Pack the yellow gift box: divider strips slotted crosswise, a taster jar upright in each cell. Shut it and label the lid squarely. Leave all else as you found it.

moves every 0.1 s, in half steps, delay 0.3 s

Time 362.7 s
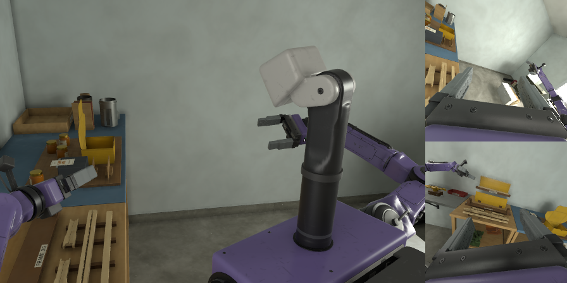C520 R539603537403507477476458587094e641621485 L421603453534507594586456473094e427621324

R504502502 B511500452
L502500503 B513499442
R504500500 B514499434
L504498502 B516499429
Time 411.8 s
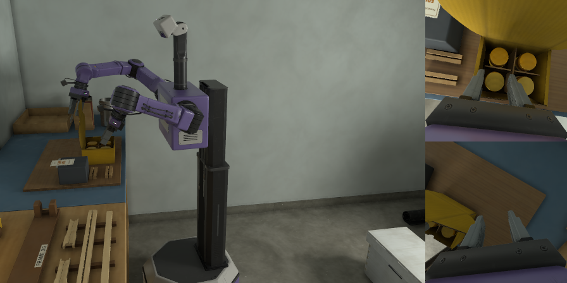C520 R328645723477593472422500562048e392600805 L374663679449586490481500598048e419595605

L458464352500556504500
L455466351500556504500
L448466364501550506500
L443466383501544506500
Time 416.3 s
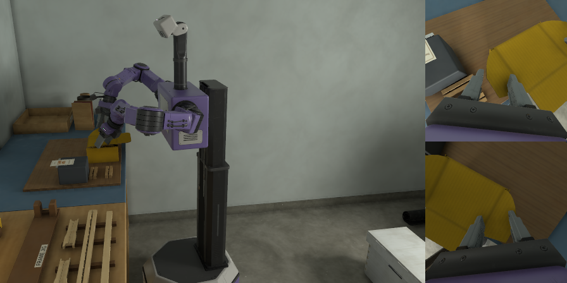C520 R365660716478593471421501561050e398606813 L376662664448581528548500588051e445606576

R408444492488452502500 L486438460480518514496e534486490
R397452489483438503500 L487446457470528519500
R394460487481428504500 L489454456464536525496
R395468486479424503500 L491462459458544528500
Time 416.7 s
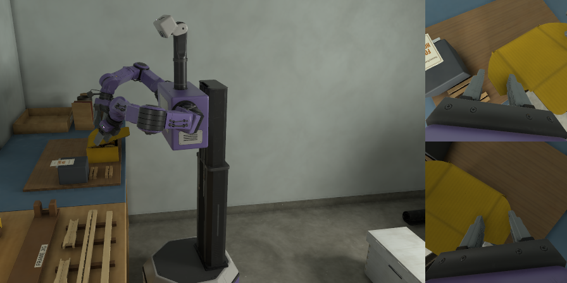C520 R359656716480593469417501556050e398605812 L376657662448581528549502587048e447604575

R398474486478422506500 L493468463455546530497
R401480487478422506500 L496474468453548531500
R404484488478422506500 L497478474454548533496
R413488489478428506500 L499482478454548533500
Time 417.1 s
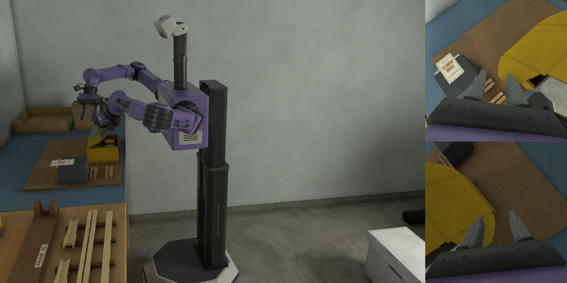C520 R344649714493590456403505524050e393604808 L374650655443578523562523575040e453602573

R425492489480436505500 L501486481454548533497
R449494492486456503500 L502488483456544532500
L502490487461540529500
L502492492472528520500
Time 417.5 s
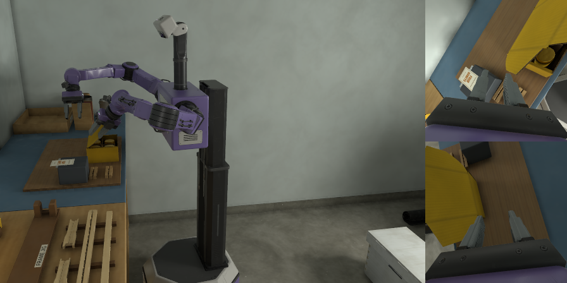C520 R329646712512584448402503483050e384603798 L373646651435573521572550549033e458601572

R497498499498496501500 L502496496484516512500
L502498499
hold
hold
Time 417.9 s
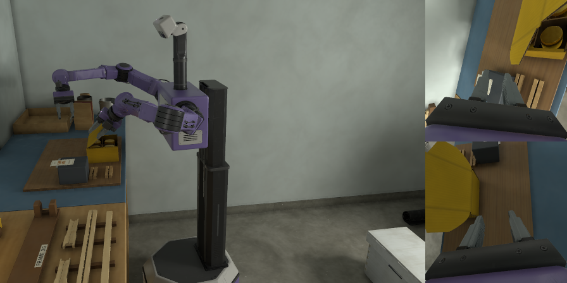C520 R323646711522581446407501464050e379603790 L373644649429567521570568521030e463602570

R500500500
B499500500
B490500500
B476500500
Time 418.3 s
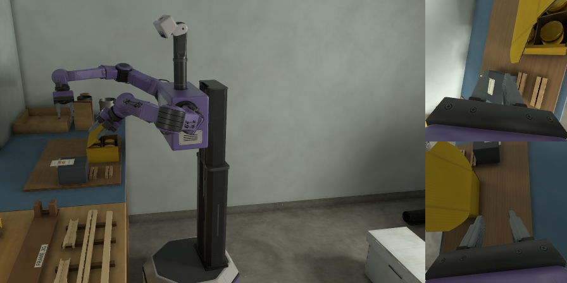C520 R322646711522581446407501463050e379603790 L373644648428566520569570516030e464603570

B465500500
B465500500
B474500500
hold
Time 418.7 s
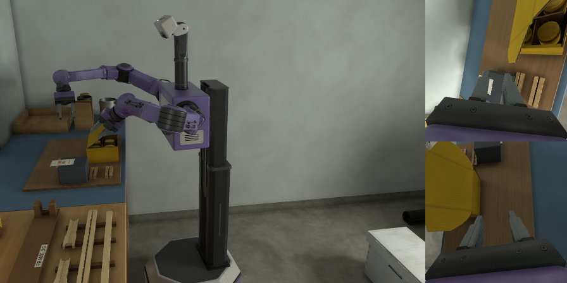C520 R325647712522581446407501463050e383603791 L376645649428567521570570517030e468603571

R486510496
hold
hold
hold
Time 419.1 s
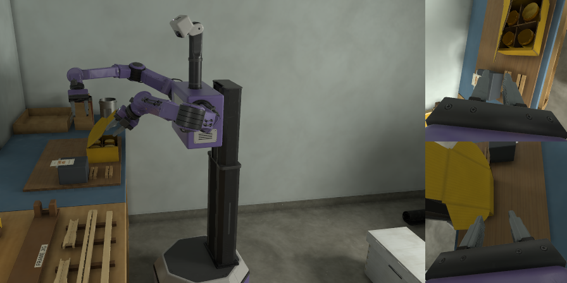C520 R339645716521581445407500464050e394603794 L390643654427566520568571516030e478602575

hold
hold
hold
hold
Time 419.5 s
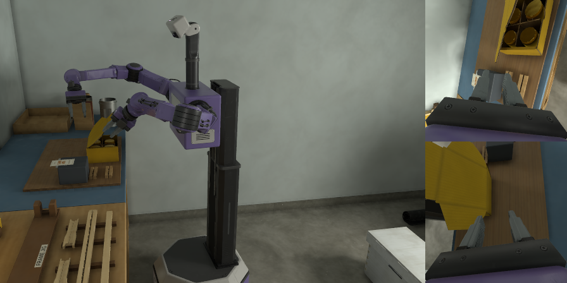C520 R337646716522581446407501464050e393603794 L388644653428566520569570516030e478603575

hold
hold
hold
hold
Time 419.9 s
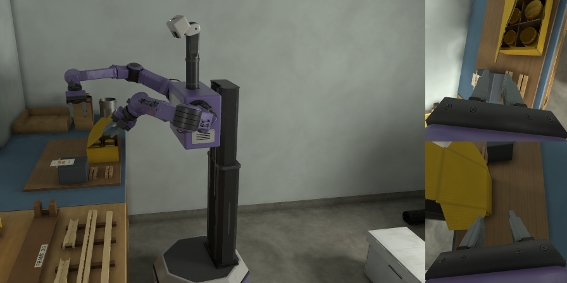C520 R336646716522581446407501464050e393603794 L387644653428566520569570517030e478603575

L484506521495506498500
L467510539490512499497
L450522554487514498500
L440532557487514498500
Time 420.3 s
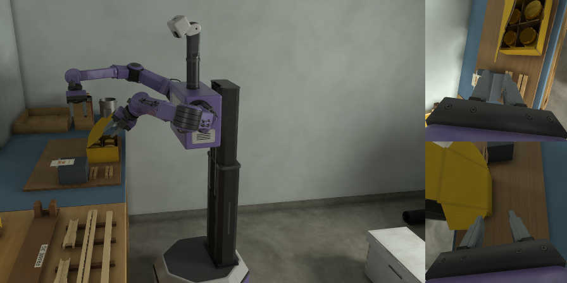C520 R337646716522581446407500464050e393603794 L388644653428566520569570516030e478603575

L443538546
L451538532496506500500
L469528518
L483516507500502500479
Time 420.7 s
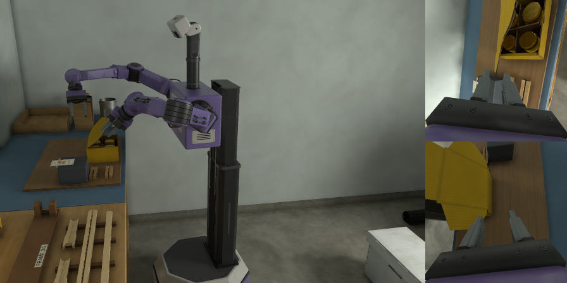C520 R337646716522581446407500464050e393603794 L382647659430568521571570508027e467598579

hold
L498502501
hold
L497500499501500497500
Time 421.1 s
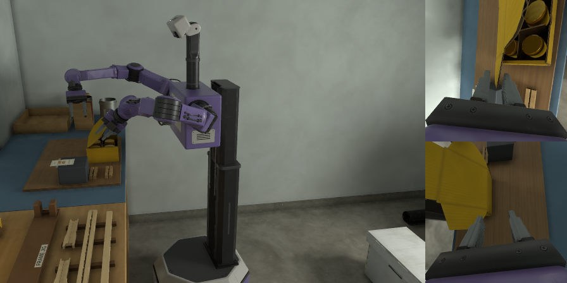C520 R337646716522581446407500464050e393603794 L375652663431569521571570505015e459598583

L490496499504500486500
L481488495508498473500
L470482492515494457500
L462480489520490445500
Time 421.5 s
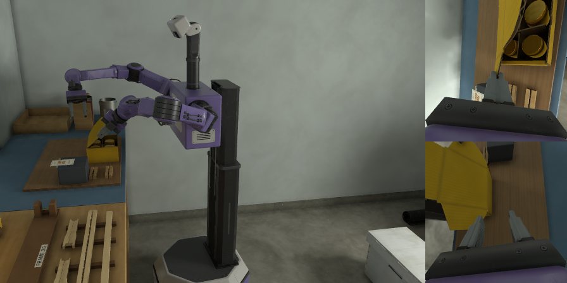C520 R337646716522581446407500464050e393603794 L375652663431569522572570505003e459598583

L460480490523486439500
L463482491526480437500
R507502501500496500500 L469486494528470443500
R515502506 L477490497527458450500
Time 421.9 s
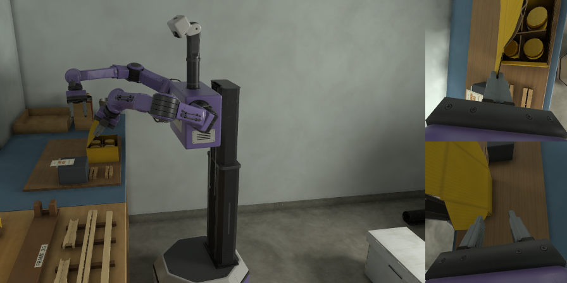C520 R337646716522581446407500464050e393603794 L371649662447581525584552512003e456596585

R525504516500522500500 L489494501524444461500
R532504528500552500500 L499496507521432472500
R538504534500578500500 L510498513516426484500
R541502532498590501500 L517500518514422492500
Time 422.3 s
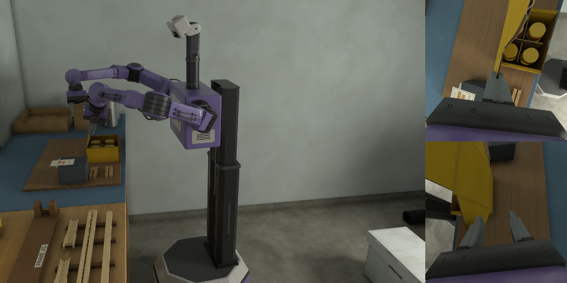C520 R338646716522581446407500462050e394603795 L366647661468590530592522532003e449596590

R543500524498596501500 L522500522511420499500
R545498514498598501500 L521500525510418501500
R547498506497598499500 L519500526510416501500
R545498498497592499500 L517500530511416503500
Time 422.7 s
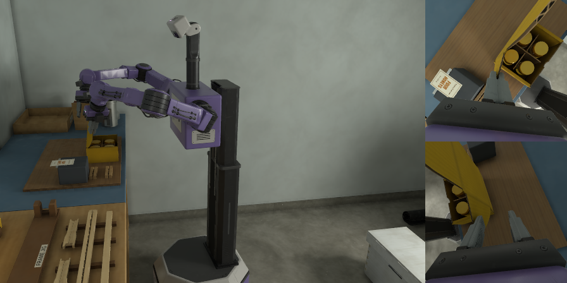C520 R343647721499582442400500501050e403606808 L367647663466590525575510566004e448594592

R535498489497568499500 L514500529511416503500
R526498481 L511500531509418504500
R517498477499518498500 L506500531508420502500
R514500476 L502500531508424502500
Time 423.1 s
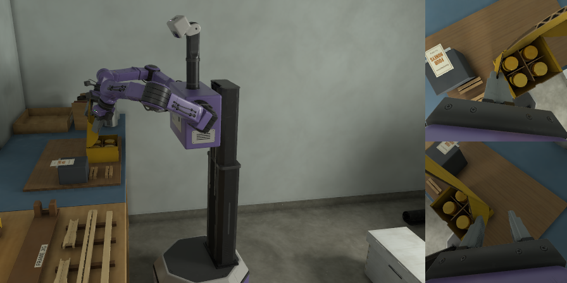C520 R349647723474581448410499544050e413609818 L370647666458590514544507589003e448589596

R512500480 L502500531507428505500
R511500482 L500500528507438505500
R507500487 L500500521506456506500
R504500491500500500500
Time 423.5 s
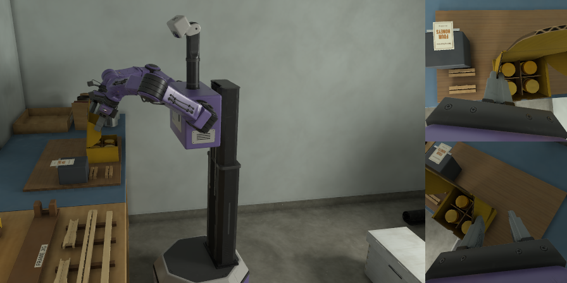C520 R352647720465581453419500559050e413608818 L371648671454589498502503600003e444583604

hold
L502500503
hold
hold
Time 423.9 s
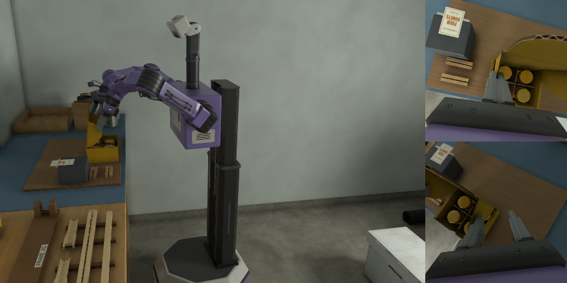C520 R353647718465581453420500559050e412607818 L371648674453588488474500596003e441581612

R510504501 L512504505498498508500
R520508503 L521510509496494518500
R531516506 L531522510494494531500
R539524508 L537530513492496539500
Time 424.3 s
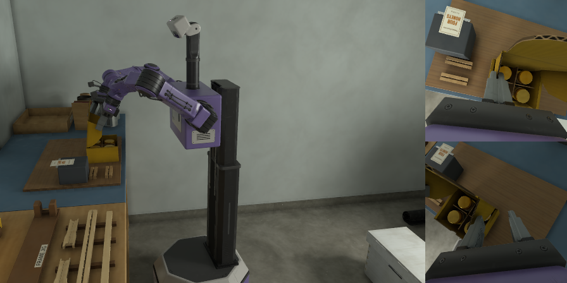C520 R354647718465581453420500559050e412607818 L371648674453587487473499596003e441580612

R544532509 L541540511491500544500
R545538511 L539546512489502545500
R543542510 L535548510490504543500
R534542508 L530546508489506538513
